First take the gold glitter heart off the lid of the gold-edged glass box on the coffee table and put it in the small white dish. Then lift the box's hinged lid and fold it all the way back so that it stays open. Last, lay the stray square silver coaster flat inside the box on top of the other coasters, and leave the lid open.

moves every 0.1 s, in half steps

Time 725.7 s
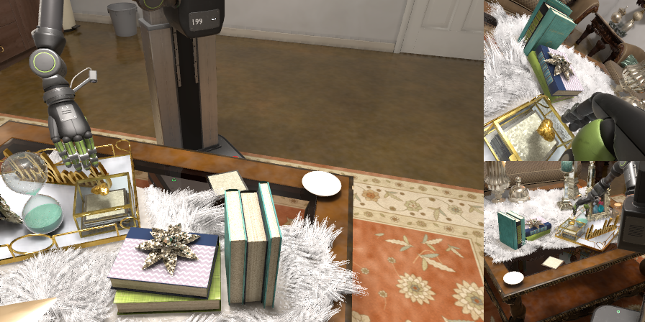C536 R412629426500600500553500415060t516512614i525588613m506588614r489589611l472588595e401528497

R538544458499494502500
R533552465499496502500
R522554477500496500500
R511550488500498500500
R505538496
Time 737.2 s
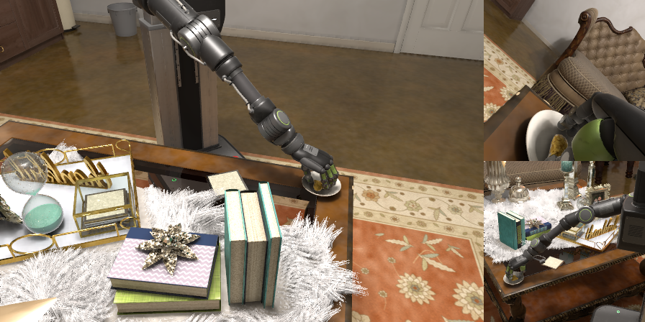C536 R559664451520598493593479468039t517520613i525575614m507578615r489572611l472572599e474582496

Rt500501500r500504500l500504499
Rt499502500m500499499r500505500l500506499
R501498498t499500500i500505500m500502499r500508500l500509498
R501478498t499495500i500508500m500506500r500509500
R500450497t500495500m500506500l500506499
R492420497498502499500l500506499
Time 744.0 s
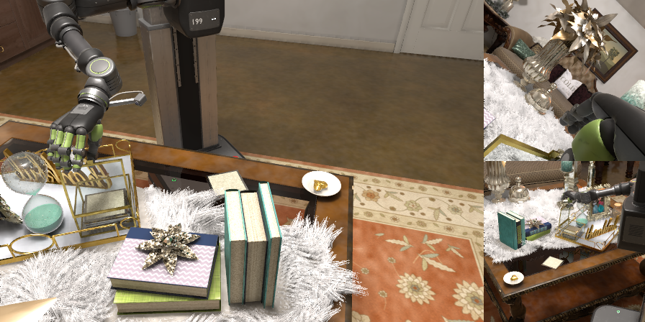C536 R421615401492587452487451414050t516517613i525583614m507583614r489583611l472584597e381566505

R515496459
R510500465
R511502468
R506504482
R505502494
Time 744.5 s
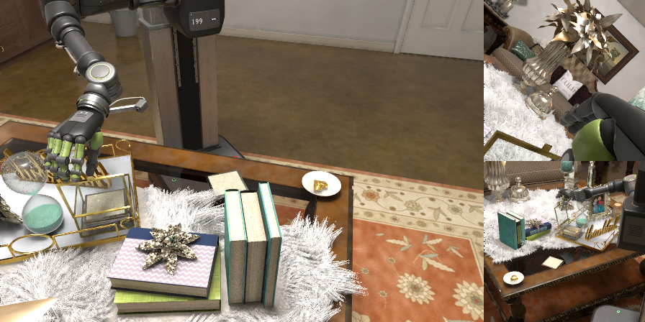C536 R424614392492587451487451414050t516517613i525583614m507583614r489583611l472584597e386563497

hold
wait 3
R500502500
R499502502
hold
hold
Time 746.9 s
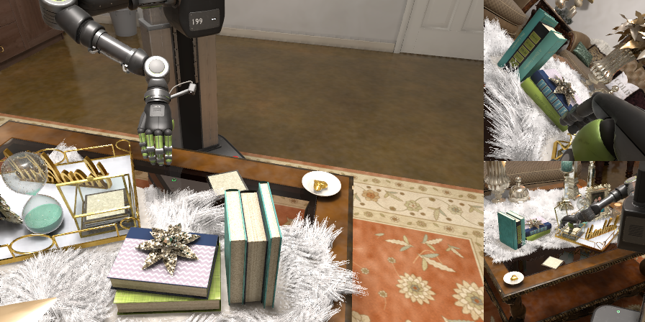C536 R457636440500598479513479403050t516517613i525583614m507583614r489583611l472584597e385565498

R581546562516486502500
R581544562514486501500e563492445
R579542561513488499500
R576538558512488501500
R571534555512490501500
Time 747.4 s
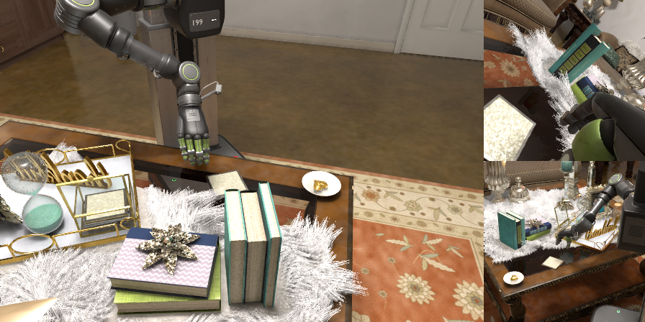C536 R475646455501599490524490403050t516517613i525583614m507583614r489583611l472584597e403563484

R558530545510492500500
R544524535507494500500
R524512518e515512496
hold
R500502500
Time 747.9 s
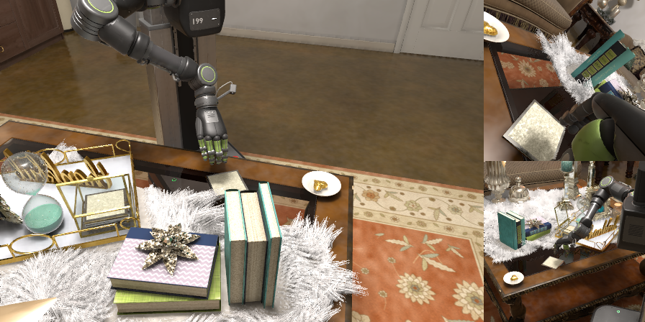C536 R487651464500600496529496404050t516517613i525583614m507583614r489583611l472584597e413565480

hold
hold
R511512478507500500500
R522522457514500498500
R533532435521500498500
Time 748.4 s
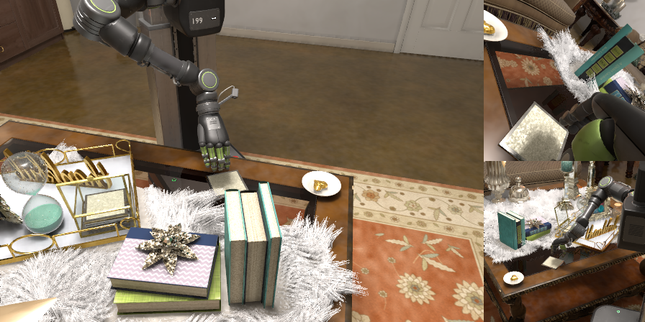C536 R489654458501600503529502404050t516517613i525583614m507583614r489583611l472584597e415565479

R539538427524500498500
R537540433521502498500
R528542451517502497500
R515542476
R504538495
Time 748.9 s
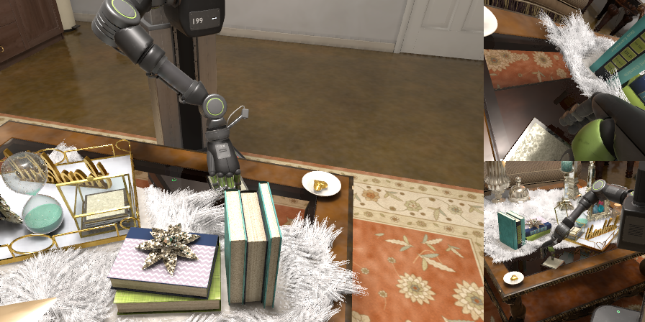C536 R496664446503598518528516405050t516517613i525583614m507583614r489583611l472584597e426568477

R496526509e497512500
R493512520500504500500e483506503
R489504529500508500500
R487502535500514500500
R486504539499516502500
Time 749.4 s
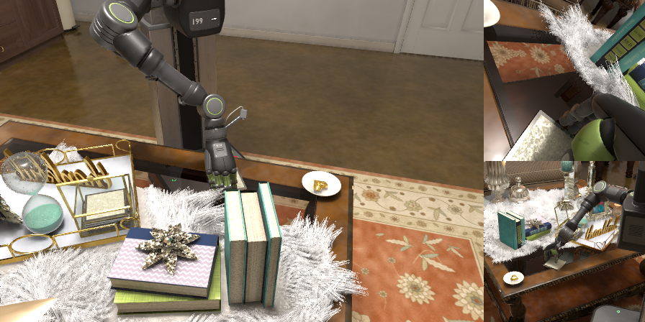C536 R493666452504598517522516404051t516517613i525583614m507584614r489583611l472584597e424570477

R486502539500518500500
R489502539500518500500m500499500
R490504540500518500500
R492504541500518500500
R492504541502516501500
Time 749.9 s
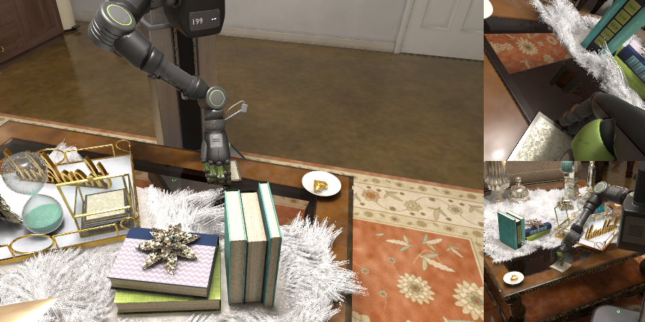C536 R491666462507599516506515401050t516517613i525583614m507584614r489584611l472584597e423571478

R493502540502516501500
R495502541500516500500m500499500
R498502540500518500500
R498504540500518500500
R499504542502518501500
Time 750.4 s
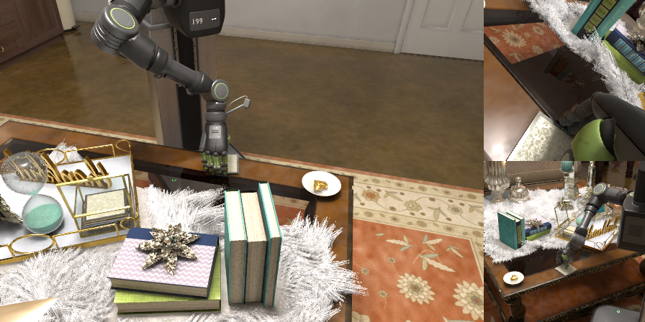C536 R489666472509599515491515402050t516517613i525583614m507584614r489584611l472584597e424573478

R500504544502516501500e507512500
R502504541
R502500534500502500500
R502482521496498499500m500499501
R499466514493494500500
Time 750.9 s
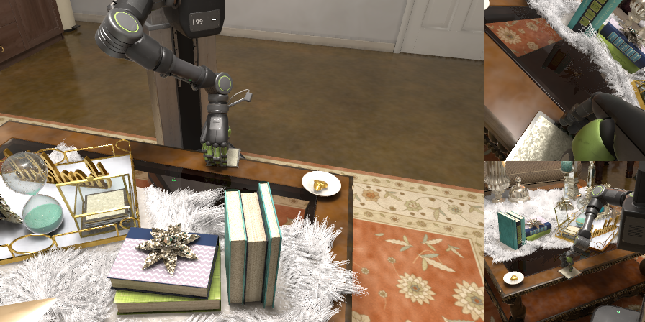C536 R489664481510599513487514402050t516517613i525583614m507583615r489584611l472584597e426575478

R495468516484486501500
R494484525477480501500m500500499
R494496532472476501500m500501499
R492500534470474500500
R493504537470474500500
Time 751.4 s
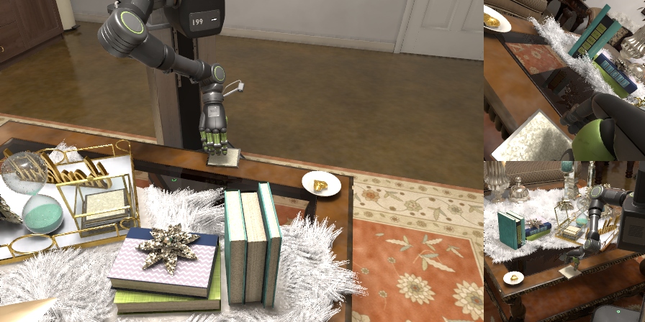C536 R487660487509599493506492400050t516517613i525583614m507583614r489584611l472584597e429575478

R493504537470474500500e522522504
R492506534470474500500
R491506533471474499500
R491506533473476500500
R492504531474478501500
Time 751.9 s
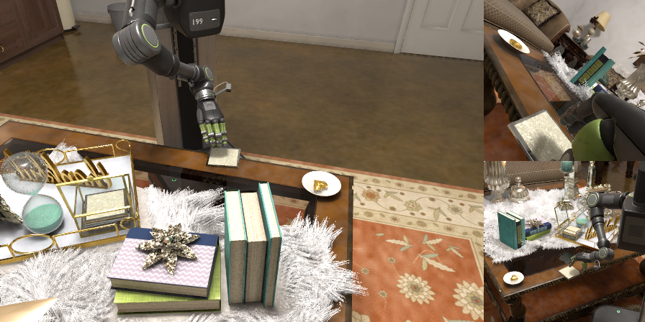C536 R485661495513595470527468409050t516517613i525583614m507583614r489584611l472584597e436581479

R494504525479482502500
R497504518484486501500
R498504509491492498500
R499504504
R502502501500500500500
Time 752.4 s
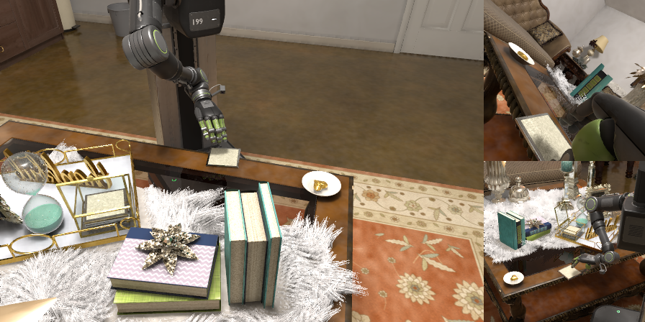C536 R484661498516591462535459416050t516517613i525583614m507583614r489584611l472584597e441585481

R502502501
hold
Ri500501500
Rt500496501i500505500m500503501r500495499l500499500
Rt500489501i500511498m500509501r499476490l501485501
Rt500484500i501515496m500515500r499464473l502468492
Rt500486499i501513496m500515499r499471459l503463474
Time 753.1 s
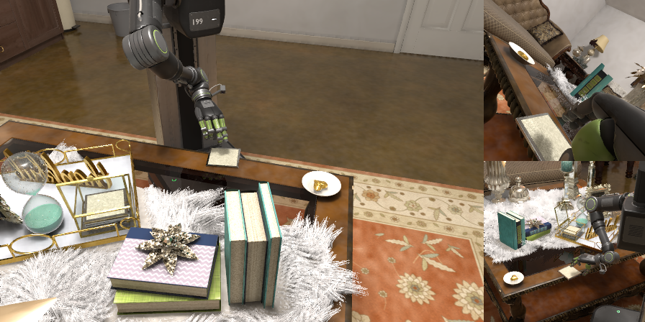C536 R484661498516591463535459415073t516505614i525594612m507595615r487552594l473559594e441585481

Rr500486465l501476462
hold
Rt500498500m500502500r501500492l500500487
Rl501500496
R500504500496500499500t500506500i500493502m500493500r500501498l500501498
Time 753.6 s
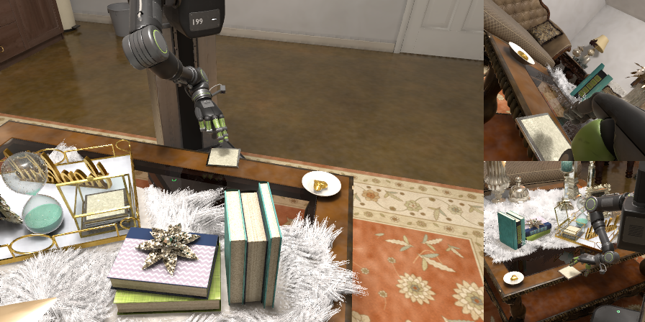C536 R484661498516591463535459415083t516498613i526597611m507602614r488546565l474543560e441585481

R499508504488500496500t500512500i500488503m500487500l500501498
R498512506480500493500i500488502m500488500
R502516511477500488500t500510500i500489502m500488500e478558526
R500516510471500486500t500511500i500491501m500488500e420584541
R492518507465500487500t500510500i500491500m500488500e401586554
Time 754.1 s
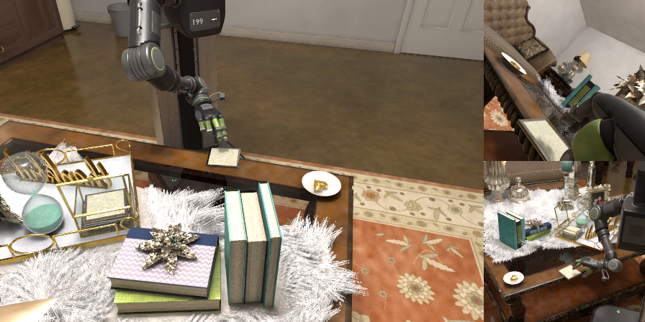C536 R485663499523581445530441425049t516515614i526579614m507582614r488546564l474544558e437597487

R489518505461500486500t500510500i500495500m500488500e421574561
R492518507462500484500t500510500i500496500m500495500e447560563
R495518506463500486500t500510500i500499500m500495500e459550562
R495520506463500486500t500504500i500498500m500497500e471544563
R497520508465500487500t500504500i500497500e481540563
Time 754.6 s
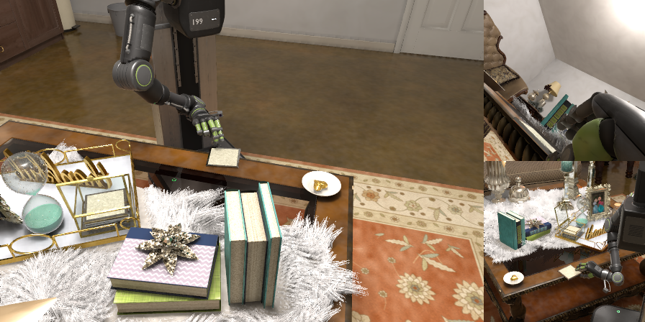C536 R483666500530558425522419446030t516527614i526574614m507573614r488546564l474544558e423613503

R497520508463500486500i500498500e487536565
R497520508465498487500i500502500e493532567
R498520503468498486500i500499500e503528564
R501518496471500489500e510522554
R506518485475500489500e519518541
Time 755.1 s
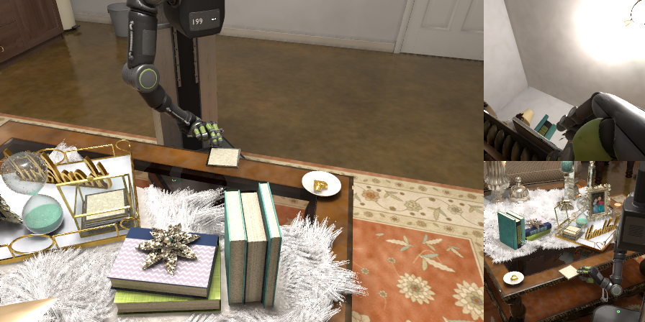C536 R482670500536527411510404475027t516529614i526572614m507572614r488546564l474544558e424621521

R511516475482500494500e519510524
R512512469e512504511
R512508474
hold
hold
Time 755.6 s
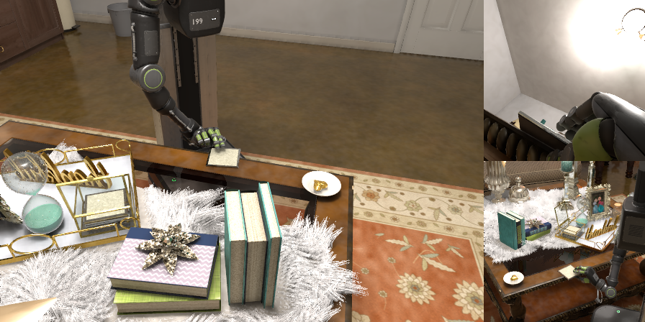C536 R485671495537521409508402481027t516529614i526572614m507572614r488546564l474544558e427623525

hold
hold
hold
R501506498
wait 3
R502506501t500507500i500495500m500495500
hold
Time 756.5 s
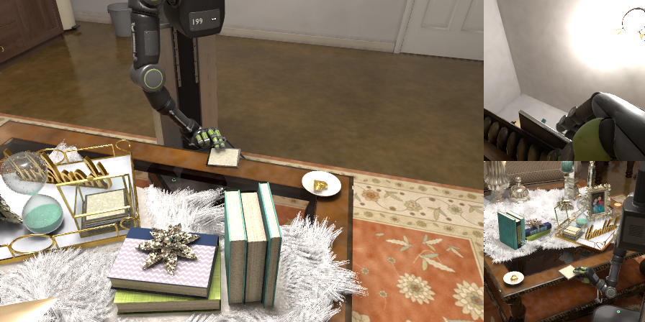C536 R485671495537521409509402480022t516531614i526569614m507569614r488546564l474544558e428623525

Rt500507500m500495500
Rt500507500i500497500m500495500
Rt500507500m500495500
Rt500507500i500497500m500495500
Rt500507499i500495499m500495500
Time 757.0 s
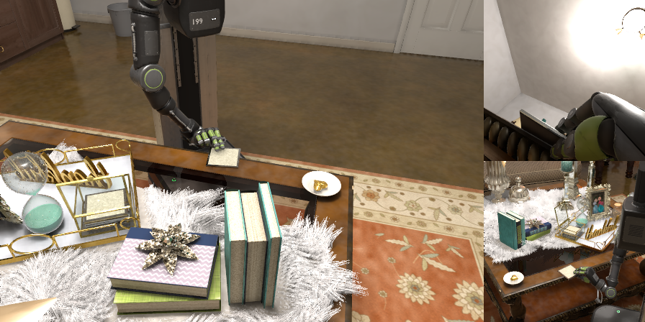C536 R485671495537521409509402480007t516540614i526564613m507562615r488546564l474544558e428623525

Rt500501499i500495499m500495500
Rm500499499
Rt501509497i500501500m500496498
Rt503522492i499497499m499493496r500500498l500500498
Rt505531487i498492498m499488495
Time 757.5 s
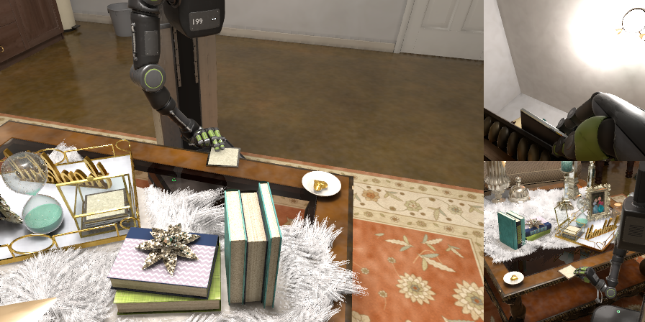C536 R485671495537521409509402481002t516544613i525562613m507562615r488546563l474544557e428623525

Rt505531485i498488496m499485493r500500498l501500498
R501502498t505528486i498486496r500500498l501500498
R501484498m498483492r500500498e468494486
R501462498r500500498l500500498e442488477
R493436490504504498500r500500498l500500498e419478475
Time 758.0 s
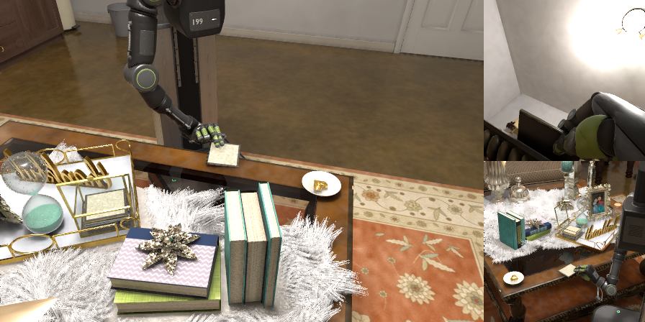C536 R484666495536522409508402480000t515545613i525561612m508562615r488546560l475544554e423622523

R481418479506508495500e408470480
R465414460508514489500i499489496r500500498l500500498e412462478
R455422447509518487500e429458472
R446426438513522485500t507528486m497483492r500500498e436456468
R446432438513524485500e445454470
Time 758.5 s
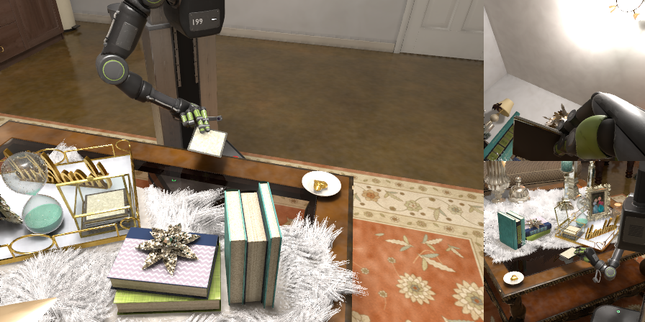C536 R473645483525529408496405469000t514544613i526559612m510562615r488546557l475544552e404613517

R444436434513526485500t508529486i498491497r500500498l500501499e453454473
R443442433513528485500e459454475
R443450433516530485500e465458477
R443460433515532486500e473462480
R444470434514534488500e479466482
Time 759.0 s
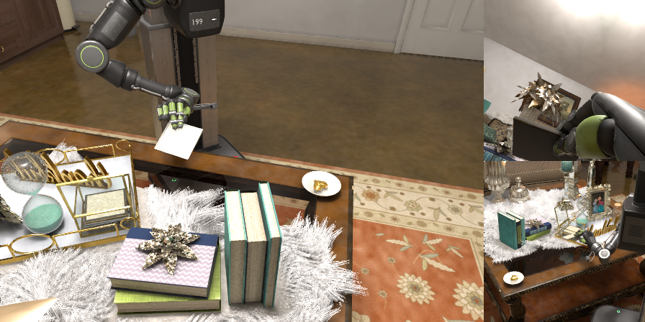C536 R458632465505539408475412460000t514544613i525559612m510562615r488546556l474545551e394602511

R445476433514534488500e486470482
R447484434514534488500t509529486m495482491r500501499e487474483
R447490437515534489500
R446492435515536489500
R447494434514536491500
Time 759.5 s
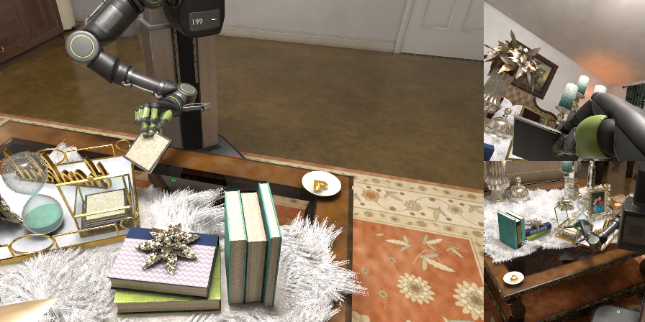C536 R443628449484552416454421460000t515544613i525560612m510561615r488547555l474545551e391596507

R447498434512536491500
R446500435512536491500
R444502434510536493500
R447504434509536494500t509530485r500501499e515494476
R449508435506536495500e521494471
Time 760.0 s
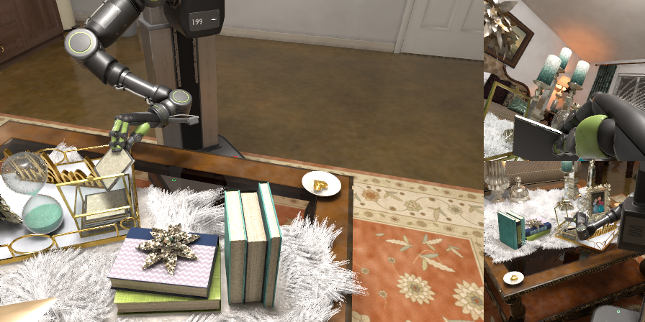C536 R430629434465560428439427468000t515544613i525560612m510561615r488548555l474545551e393594503

R451510439504534495500e525492469
R460510450502528497500e523496475
R470508463504522498500e519496481
R484506481503512500500t509530485m496482490
hold
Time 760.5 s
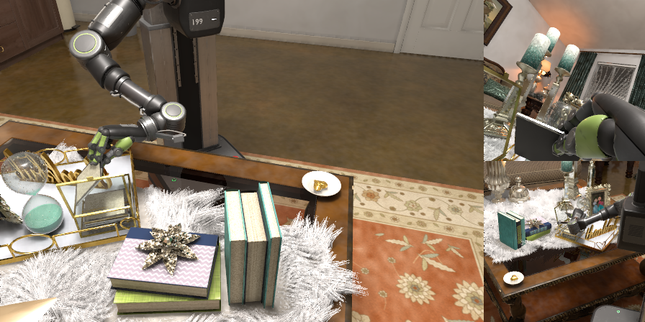C536 R420631423452564440431430481001t516544613i525560612m507561614r488548555l474545551e399594497

hold
Rm500486494
Rt507530485m501489495
hold
Rt506530485m499487493
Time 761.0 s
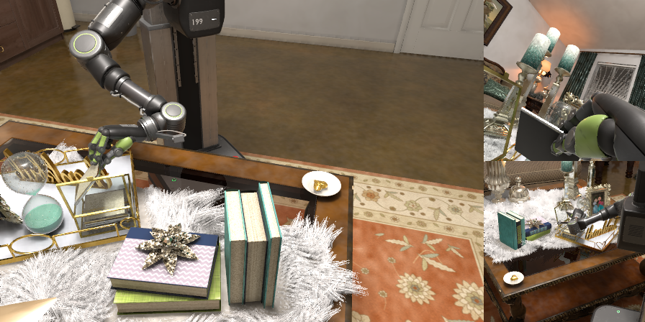C536 R420630423452564439431430481001t518544613i525561612m506559614r488548555l474545551e399594497

R503498500
hold
Rm501489495
hold
hold
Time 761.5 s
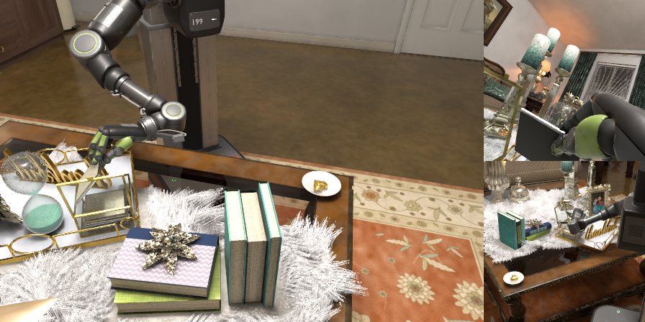C536 R420630423452564439431430481001t517544613i525561612m506560614r488548555l474545551e399594497

R503512500504496501500t505529486m500487494
R503524500508492503500
R502536501510492503500m498486493
R502542501509494502500m497485492
R500540500506496502500
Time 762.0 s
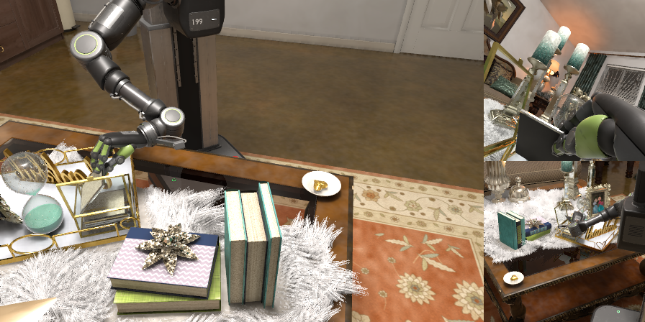C536 R420637423454567441434431472000t516543613i525561612m502559614r488548555l474545551e399595497

R500534500m503490495
R498528499m504492496
R500524500t505529486i499489497m503490496
R500516500m501487494
R500506500
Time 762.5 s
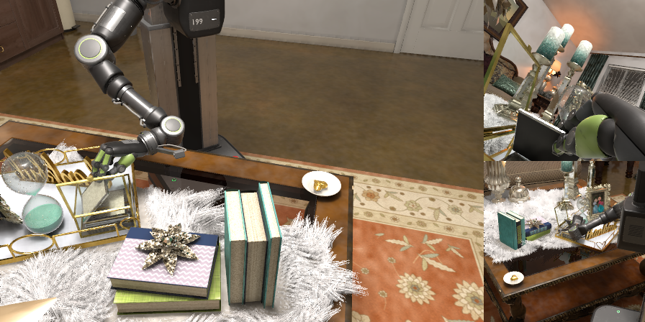C536 R419643422454567441434430472001t516544613i525561612m507561615r488548555l474545551e401597498

Rm499485493
hold
hold
R501502498508496496500t502515495i500494499m503492497
R502504497516494492500t501500500i501500500m504500500
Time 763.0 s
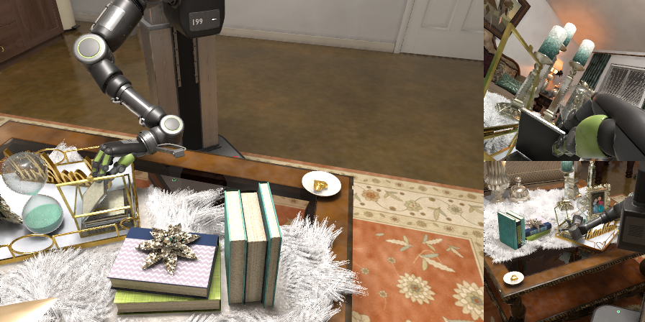C536 R419643422456570443433432468001t516543613i525561612m504560614r488548555l474545551e400597498

R502504494525492489500t500499500i500501500m503502500e476464492
R502506494532490486500i500502500m501503500
R503506492533488485500t500500499i499503501m501503500e473450490
R502508494536488484500t500499500i500504501m501503500
R502510491536488484500t500491499i500510501m501508500r500499503l500500502
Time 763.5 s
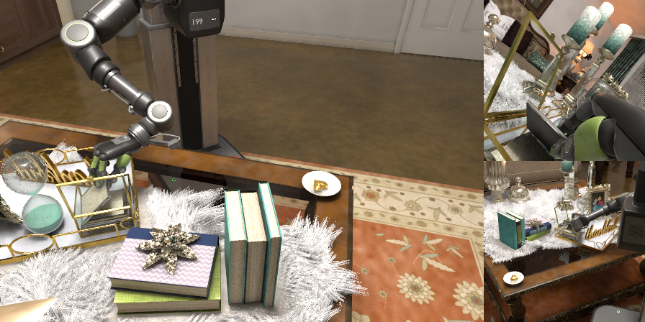C536 R420645421470587462430453446010t516539614i525566613m506564615r488548555l474545551e395587496

R503514490536488484500t500483499i500515501m500512500l500499503
R504516491531490485500t500483498i500514501m500509500r500499506l500498503e489470495
R505512494527492487500t500486498i501506501r500499503l500499504
R510508497519494491500t500492498i501499500r500500502
R514502501512496494500i500497500r500500503l500500503
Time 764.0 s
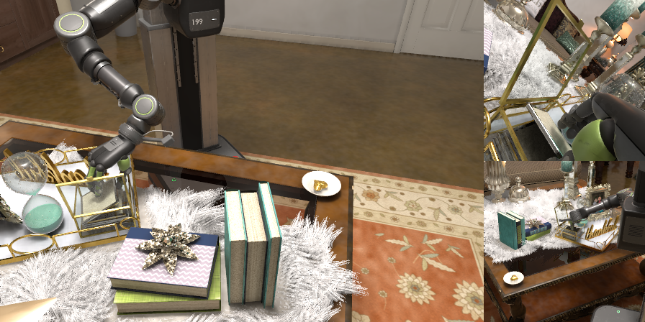C536 R422648420482597481431474432040t516519612i526576614m506574615r488547560l474544556e393582495

R518498503507498498500t501500500i500498500r500500502
R518494506t500502501r500500503
R518492506t500505501
R518490506t500506501
R519484504t500505501
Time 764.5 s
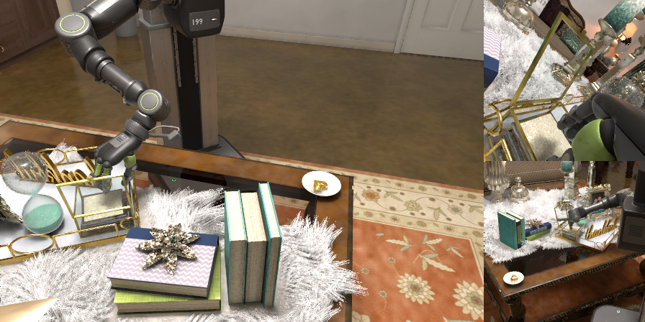C536 R426645421483597483431476431035t517523613i526574614m506575615r488547564l474544558e394582494

R521478505
R525466506
R530454510t500501500
R537436510
R542426514
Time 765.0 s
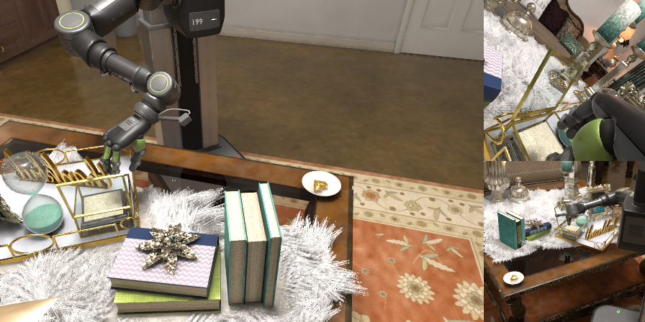C536 R433633423483597483431476431033t517525613i526574614m506575615r488547564l474544558e394580493

R539434511e508480486
R532448511e507480488
R518472506e507486490
hold
hold
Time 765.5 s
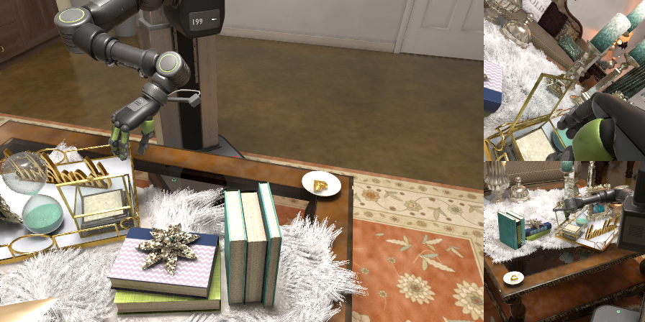C536 R439624425483597483431476431033t517526613i526574614m506575615r488547564l474544558e396577491

hold
hold
hold
hold
hold
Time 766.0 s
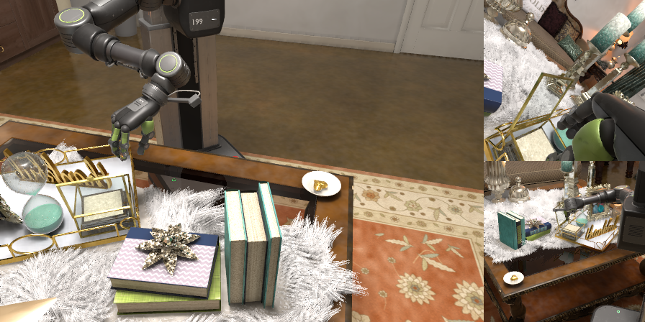C536 R439624425483597483431476431033t517526613i526574614m506575615r488547564l474544558e396577491

hold
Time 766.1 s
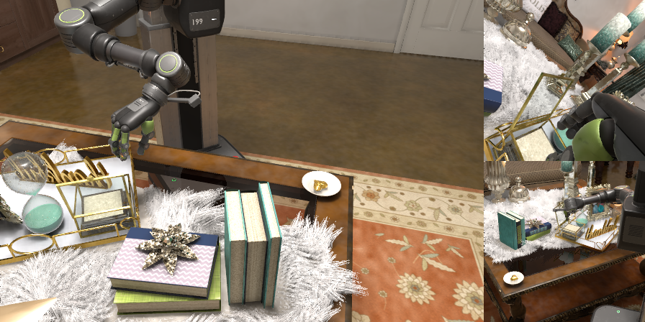C536 R439624425483597483431476431033t517526613i526574614m506575615r488547564l474544558e396577491

hold
hold
hold
hold
hold
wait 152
done
